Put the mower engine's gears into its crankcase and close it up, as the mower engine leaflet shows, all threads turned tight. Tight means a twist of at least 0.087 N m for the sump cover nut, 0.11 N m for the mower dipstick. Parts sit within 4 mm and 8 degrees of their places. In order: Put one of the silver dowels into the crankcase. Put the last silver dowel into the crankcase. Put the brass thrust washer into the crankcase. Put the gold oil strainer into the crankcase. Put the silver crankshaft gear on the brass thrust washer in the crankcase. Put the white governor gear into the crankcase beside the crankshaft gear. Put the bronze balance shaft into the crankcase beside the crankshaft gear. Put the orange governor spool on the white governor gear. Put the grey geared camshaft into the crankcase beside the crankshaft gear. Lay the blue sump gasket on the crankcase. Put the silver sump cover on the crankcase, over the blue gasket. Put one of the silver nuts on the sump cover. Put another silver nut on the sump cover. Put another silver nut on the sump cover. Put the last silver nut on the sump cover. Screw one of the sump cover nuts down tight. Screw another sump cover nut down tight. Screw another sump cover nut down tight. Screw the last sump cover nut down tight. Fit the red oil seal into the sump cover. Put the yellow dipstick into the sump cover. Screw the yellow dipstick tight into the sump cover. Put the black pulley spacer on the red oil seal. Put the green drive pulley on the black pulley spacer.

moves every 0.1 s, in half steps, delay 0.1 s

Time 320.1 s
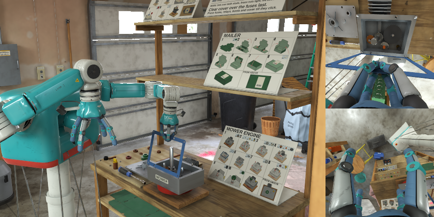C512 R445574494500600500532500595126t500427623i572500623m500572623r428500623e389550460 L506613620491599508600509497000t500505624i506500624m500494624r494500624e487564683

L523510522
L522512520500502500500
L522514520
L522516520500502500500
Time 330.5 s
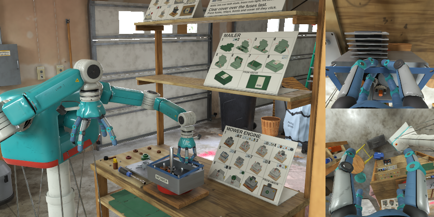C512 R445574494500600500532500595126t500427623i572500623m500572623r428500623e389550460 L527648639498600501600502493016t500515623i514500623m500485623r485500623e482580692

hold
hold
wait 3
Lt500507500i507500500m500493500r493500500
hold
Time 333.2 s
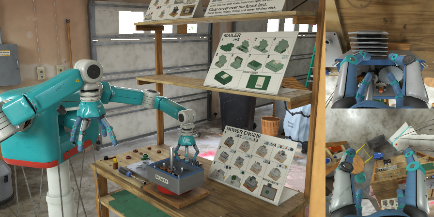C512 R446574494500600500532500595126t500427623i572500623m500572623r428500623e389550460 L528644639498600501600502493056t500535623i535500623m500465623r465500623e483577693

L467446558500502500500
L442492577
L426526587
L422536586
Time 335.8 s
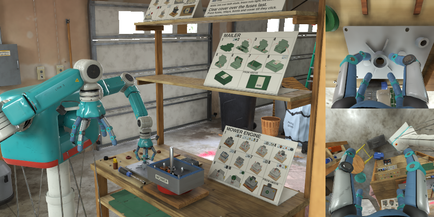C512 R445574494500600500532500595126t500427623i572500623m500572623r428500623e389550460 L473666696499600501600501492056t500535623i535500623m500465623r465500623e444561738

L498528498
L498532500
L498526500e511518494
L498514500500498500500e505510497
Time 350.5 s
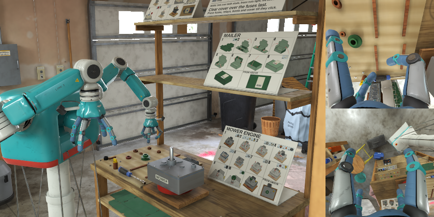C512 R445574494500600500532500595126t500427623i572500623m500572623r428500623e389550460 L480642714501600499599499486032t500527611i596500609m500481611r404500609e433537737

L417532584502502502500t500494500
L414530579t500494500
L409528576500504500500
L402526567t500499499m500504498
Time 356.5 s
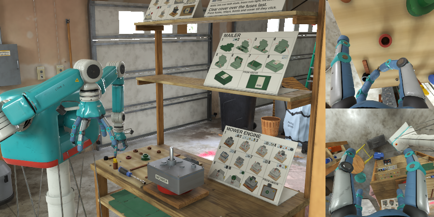C512 R445574494500600500532500595126t500427623i572500623m500572623r428500623e389550460 L432668739500600500598500478005t500509610i584500618m500490610r420500620e431541739

L535496503500496500500
L537496503
L537498503500496502500
L535498503
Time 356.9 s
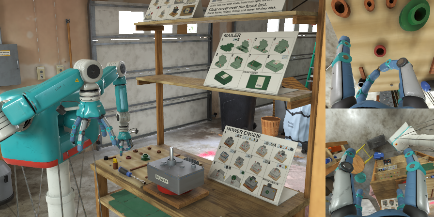C512 R445574494500600500532500595126t500427623i572500623m500572623r428500623e389550460 L440667739500600501598500481005t500509610i583500619m500490610r420500620e432542739

L535496503500496500500
L547494499500494498500
L579488488500490500500
L605482472500488500500
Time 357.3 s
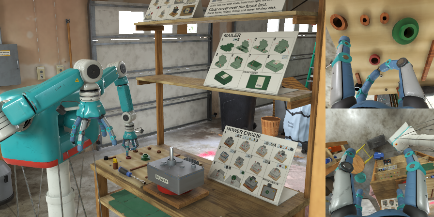C512 R445574494500600500532500595126t500427623i572500623m500572623r428500623e389550460 L449667740500600500599500484005t500509610i583500619m500490610r420500620e432543739

L609474455500486500500
L598468441500484500500
L585462427500484500500
L572460416500484500500
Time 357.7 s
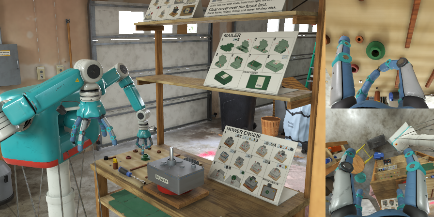C512 R445574494500600500532500595126t500427623i572500623m500572623r428500623e389550460 L472662731500600500600500495005t500509610i582500619m500490610r420500620e435547740

L560458406500484500500
L553454399500484500500
L544454397500484500500
L537452394500484500500
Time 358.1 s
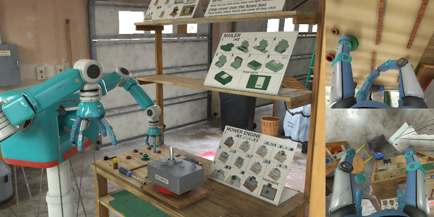C512 R445574494500600500532500595126t500427623i572500623m500572623r428500623e389550460 L487654711499600500600501507005t500509610i582500619m500490610r420500620e439554739

L531452394500484500500
L523454391500484500500
L514454391500486500500
L506452391498486500500
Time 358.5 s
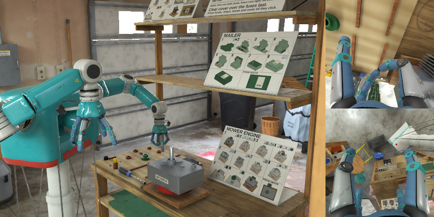C512 R445574494500600500532500595126t500427623i572500623m500572623r428500623e389550460 L495644687499600500598501519005t500509610i582500619m500490610r420500620e448565736

L494452389498486500500
L479454390500486500500
L464456395500488500500
L452462397500488500500e555522440
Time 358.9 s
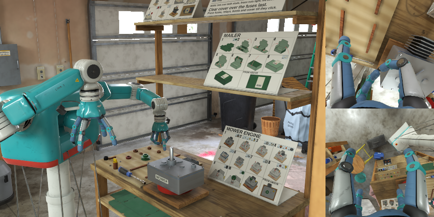C512 R445574494500600500532500595126t500427623i572500623m500572623r428500623e389550460 L494634663499600500596501530005t500509610i582500619m500490610r420500620e460574726

L444474397500488500500e557522429
L446498407498490500500
L459540431498492500500
L475568458500492502500
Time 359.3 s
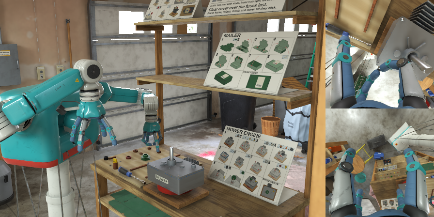C512 R445574494500600500532500595126t500427623i572500623m500572623r428500623e389550460 L484629640500600500593500537005t500509610i582500619m500490610r420500620e472580711

L486564482
L495544497498498500500
L498520500
hold
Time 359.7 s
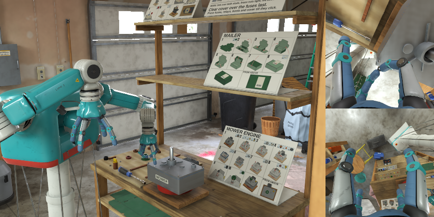C512 R445574494500600500532500595126t500427623i572500623m500572623r428500623e389550460 L481642634499600500591501541005t500509610i582500619m500490610r420500620e473589706

hold
hold
hold
L498504500502500498500
L498512500504500497500
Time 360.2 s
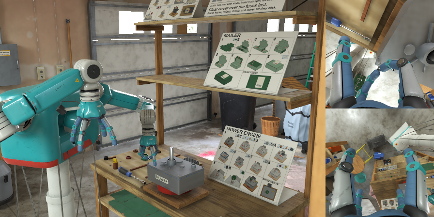C512 R445574494500600500532500595126t500427623i572500623m500572623r428500623e389550460 L481643635499600500591501541005t500509610i582500619m500490610r420500620e472590706

L498512500
L498510500
L498508500
L498506500
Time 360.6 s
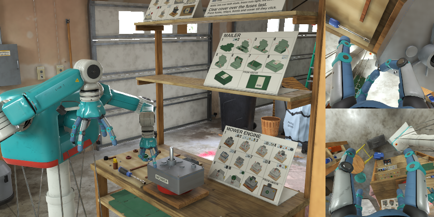C512 R445574494500600500532500595126t500427623i572500623m500572623r428500623e389550460 L481646635500600501591499541005t500509610i582500619m500490610r420500620e472591706

L498504500
L498504500
hold
hold
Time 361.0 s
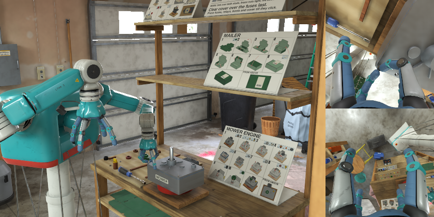C512 R445574494500600500532500595126t500427623i572500623m500572623r428500623e389550460 L481648635500600501591499541005t500509610i582500619m500490610r420500620e472592706

hold
L498500500t500499500m500503499
Lt500500501m500501500
Lt500502500m500498500
Lt500503500m500497500
Lt500504500m500496500
Li501500499r499500499
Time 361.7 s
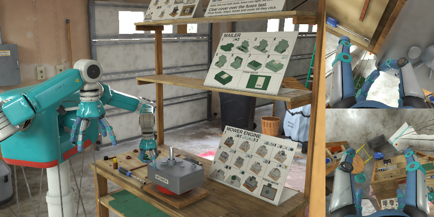C512 R445574494500600500532500595126t500427623i572500623m500572623r428500623e389550460 L481648635500600501591499541008t500511610i582500619m500490610r420500620e472592706

Li507500495r491500495
Lt500501501i509500494m500498501r489500493
L498482502t500501501i510500492r488500492
L499454504i508500494r494500496
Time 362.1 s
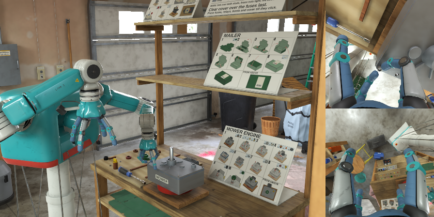C512 R445574494500600500532500595126t500427623i572500623m500572623r428500623e389550460 L481648635500600501591499541013t500514610i587500616m500487610r413500616e472592706

L497444525500502500500r496500496
L493456565500506500500
L489484596500508500500i503500497r495500496
L490514610500508500500
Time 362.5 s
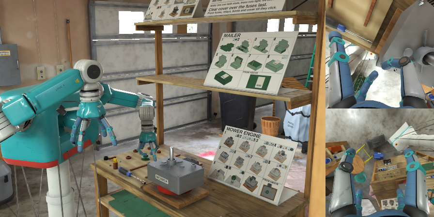C512 R446574494500600500532500595126t500427623i572500623m500572623r428500623e389550460 L480639641500600501592499539015t500514611i594500611m500486611r408500612e470585712

L489530615500510500500i502500498
L486534613500512500500r499500499
L480536612500514500500i502500498
L472536610502514500500i503500497
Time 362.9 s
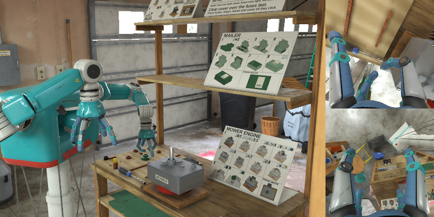C512 R445574494500600500532500595126t500427623i572500623m500572623r428500623e389550460 L477644666500600501595500532015t500514611i594500611m500486611r404500609e454572731

L458536605502512500500
L442536596500512502500i502500498r498500498
L428534586500514502500
L415532575500514500500
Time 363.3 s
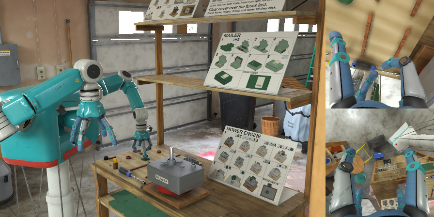C512 R445574494500600500532500595126t500427623i572500623m500572623r428500623e389550460 L468653689500600501598500522015t500514611i593500611m500486611r405500610e440556739

L405530562500514500500i502500498
L396528552500512500500
L391526545500510500500i502500498
L392526541500510500500i502500498
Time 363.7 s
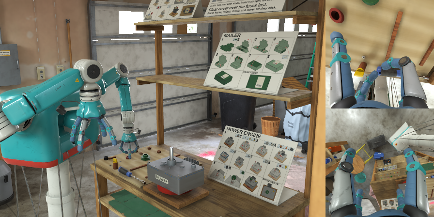C512 R445574494500600500532500595126t500427623i572500623m500572623r428500623e389550460 L447660703500600502599500512015t500514611i592500612m500486611r405500610e434546739

L399532537500510500500i502500498
L409542533500508500500i502500498
L434548526500506500500
L468550515500504500500
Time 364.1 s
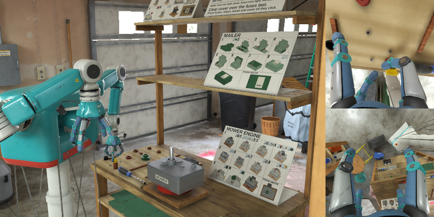C512 R445574494500600500532500595126t500427623i572500623m500572623r428500623e389550460 L424667710500600502600500505015t500514611i590500613m500486611r405500610e430549741

L489538506i504500497
L498514500500502500500
hold
Li503500497
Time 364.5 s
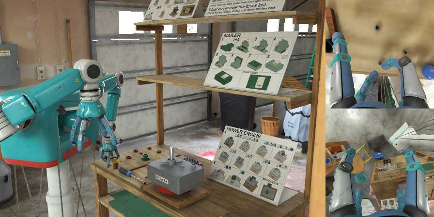C512 R445574494500600500532500595126t500427623i572500623m500572623r428500623e389550460 L420675712500600501600500503015t500514611i592500613m500486611r405500610e428557744

L500498500i503500497
L500504500500484500500t500502500i503500497m500498500
L500512500500454500500i502500498
L498516498500432500500t500502500m500498500
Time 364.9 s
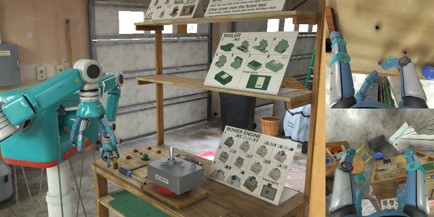C512 R445574494500600500532500595126t500427623i572500623m500572623r428500623e389550460 L420676712499600501600500507016t500515611i593500612m500485611r405500610e428558744

L498516498500426500500
L500518500500436500500i504500496
L498524500500452500500
L501522504502470500500r501500501
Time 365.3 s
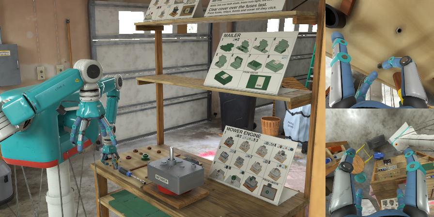C512 R445574494500600500532500595126t500427623i572500623m500572623r428500623e389550460 L419680711499600501584500555019t500516611i592500613m500484611r404500609e425562745

L506516511502486502500r501500501
Lr503500503
Li504500496r505500504
L509510514505496505500i504500496r506500505
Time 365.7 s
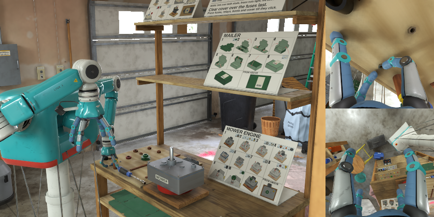C512 R445574494501600500532500595126t500427623i572500623m500572623r428500623e389550460 L418681710501600499577500564019t500516611i593500612m500484611r399500604e423564745

L510514516506498507500i505500496r507500506
L512520520508502509500i505500495r507500506
L513522522510504510500r507500506
Lr508500507
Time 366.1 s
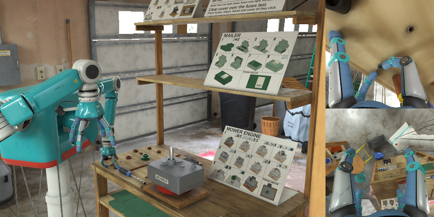C512 R445574494501600500532500595126t500427623i572500623m500572623r428500623e389550460 L419682710501600499578500563019t500517611i595500610m500484611r400500604e424565745

L507518523508496509500i502500498
Li502500498r509500507
Lr510500508
Lt500495500m500505500r505500505
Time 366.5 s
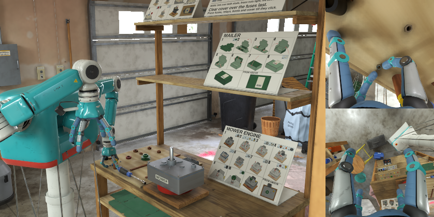C512 R445574494501600500532500595126t500427623i572500623m500572623r428500623e389550460 L419682710501600500579499561019t500516611i595500610m500484611r400500605e424565745

Li501500499r504500504
Lt500495500
Lt500496500m500505500
Lt500496500m500505500
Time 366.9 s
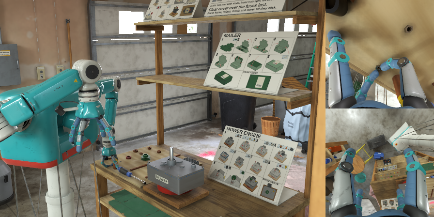C512 R445574494501600500532500595126t500427623i572500623m500572623r428500623e389550460 L419682710501600500579499561010t500511611i594500610m500488611r398500603e424565745

Lt500496500
Lt500495500m500505500
Lt500496500m500504500
Lt500496500m500504500
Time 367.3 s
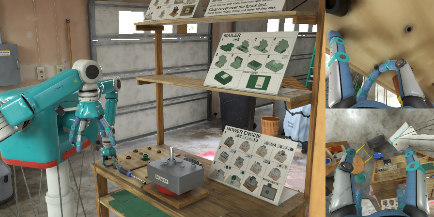C512 R445574494501600500532500595126t500427623i572500623m500572623r428500623e389550460 L419682710501600500579499561000t500506611i594500610m500493611r398500603e424565745

Lt500499499m500502499
Lt500497497i499500501m500506496r507500507
Li497500503
L508506521i495500504
L508486519t500497498i494500505m500505497
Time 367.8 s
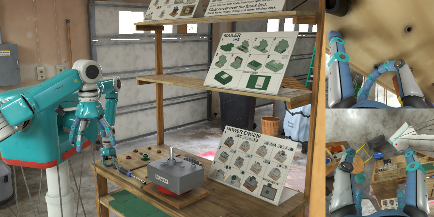C512 R445574494501600500532500595126t500427623i572500623m500572623r428500623e389550460 L419682710501600500579499561000t500505610i594500611m500495610r398500603e424565745

L510454516i495500504r507500507
L507416505i496500503r507500506
L529408490501492504500r507500506
L568432482500482502500r506500505
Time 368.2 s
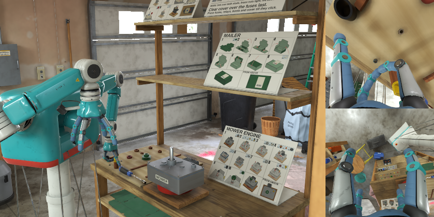C512 R446574495500600499532500595126t500427623i572500623m500572623r428500623e389550460 L421672713498600503578500562000t500505610i588500615m500495610r406500611e428554743

L600460481500472500500t500498499m500502498r505500504
L615476483500464500500i501500499r502500501
L618482480502458500500t500499499i502500498r500500499
L617484474502454500500
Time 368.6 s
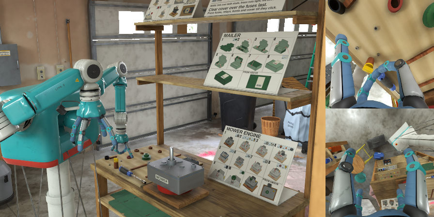C512 R446574494500600500532500595126t500427623i572500623m500572623r428500623e389550460 L441662709498600503564499577000t500505611i587500616m500495610r412500615e433544739

L616482468502452500500i500500499r496500497
L615482462502448500500i498500501
L609480455502448500500
L605478444502448498500
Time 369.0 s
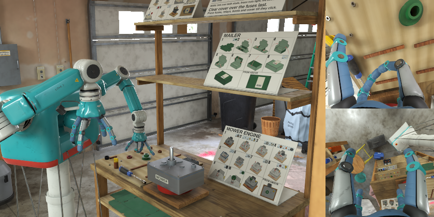C512 R445574494501600500532500595126t500427623i572500623m500572623r428500623e389550460 L467658703497600504532497595000t500505610i587500615m500495610r413500616e437553740

L598476433502448498500
L591476426502450498500
L585476419502452498500
L582474412502454498500
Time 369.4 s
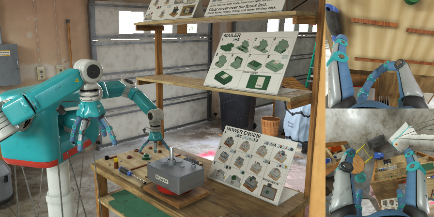C512 R445574494501600500532500595126t500427623i572500623m500572623r428500623e389550460 L490654689496600504494496600000t500505610i586500616m500495610r411500615e447571736

L576474411502460498500
L570476414502468498500
L555486431502476500500
L536504456502486500500
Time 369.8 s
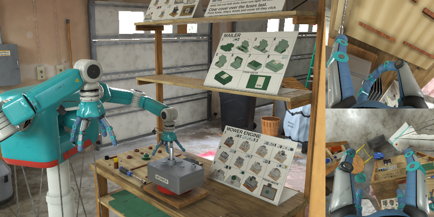C512 R445574494500600500532500595126t500427623i572500623m500572623r428500623e389550460 L507649670496600504464495593000t500505610i586500616m500495610r411500615e462584721

L518514478502494498500
L505508493500498498500m500502499
hold
hold
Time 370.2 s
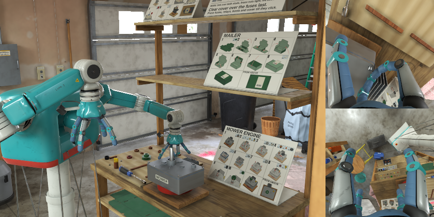C512 R445574494500600500532500595126t500427623i572500623m500572623r428500623e389550460 L513651663496600505457494590000t500505610i586500616m500495610r411500615e467588714

hold
L493490495498500498500
L488482490e498488509
L483478489495500497500
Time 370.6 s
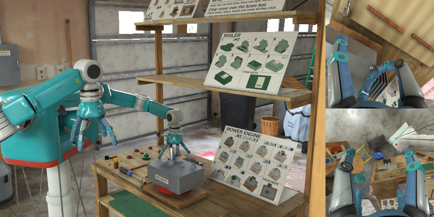C512 R446574494500600500532500595126t500427623i572500623m500572623r428500623e389550460 L512650663497600504457495590000t500505610i586500616m500495611r411500615e467588715

L483476487495500495500
L488484490
L493494493
L495500497
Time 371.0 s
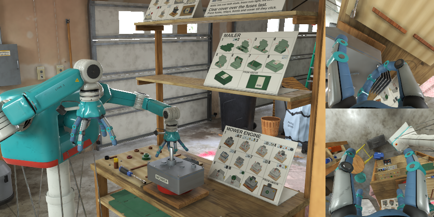C512 R445574494500600500532500595126t500427623i572500623m500572623r428500623e389550460 L510646660499600501457498590000t500505610i586500616m500495611r411500615e466585717

L496502499
L498504500
L498504500
L498502500
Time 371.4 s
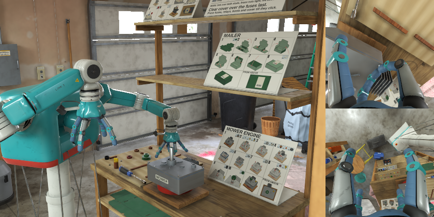C512 R445574494500600500532500595126t500427623i572500623m500572623r428500623e389550460 L509647660499600502457498590000t500505610i586500616m500495611r411500615e466586716

L498500500
hold
hold
hold
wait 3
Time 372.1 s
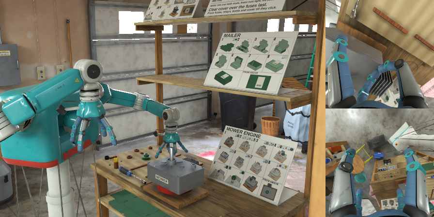C512 R445574494500600500532500595126t500427623i572500623m500572623r428500623e389550460 L509648660499600502457498590000t500505610i586500616m500495611r411500615e466586716

hold
Lt500500499i501500499m500501499r497500498
Lt500504500i505500497m500497500r497500497
Lt500509501i508500495m500492501r497500497
Lt500509501i508500494m500490501r495500496
Li506500495m500492501r494500495
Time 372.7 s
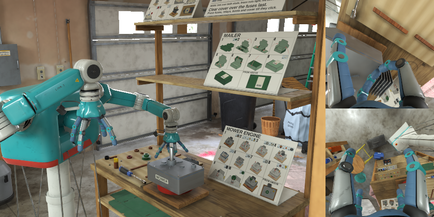C512 R445574494500600500532500595126t500427623i572500623m500572623r428500623e389550460 L509648660499600501457498590002t500509610i590500613m500493610r409500613e466586716

Lm500496500
hold
Li503500497
L495482503498502500500
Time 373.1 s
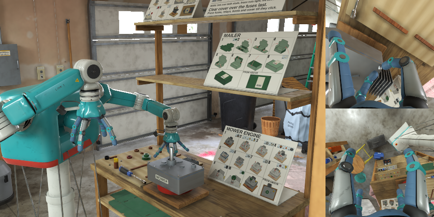C512 R445574494500600500532500595126t500427623i572500623m500572623r428500623e389550460 L509648660499600502457498590016t500515611i594500610m500485611r405500610e466586716

L489454508498506500500
L469456529500520500500i503500497
L438486558500544500500
L420512576500562500500
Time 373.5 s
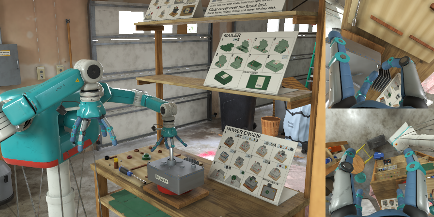C512 R446574494500600500532500595126t500427623i572500623m500572623r428500623e389550460 L505641664499600501468499595016t500515611i594500611m500485611r405500610e464582720

L417520580500574500500
L425520573500578500500
L432518565500578502500
L435518562500578502500
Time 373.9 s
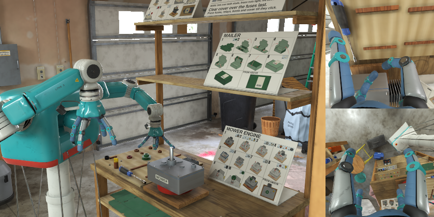C512 R445574494500600500532500595126t500427623i572500623m500572623r428500623e389550460 L487646680499600501523499597016t500515611i594500610m500485611r405500610e449570734

L435516560500578500500
L437516560500578500500
L440516557500578500500
L442516555500578500500
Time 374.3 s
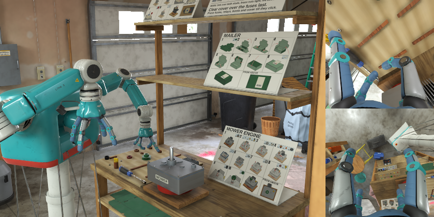C512 R445574494500600500532500595126t500427623i572500623m500572623r428500623e389550460 L473650693499600501573500568016t500515611i594500610m500485611r405500610e439555739

L440516555500578502500
L440514557500578502500
L441516559500578500500
L439516560500578500500
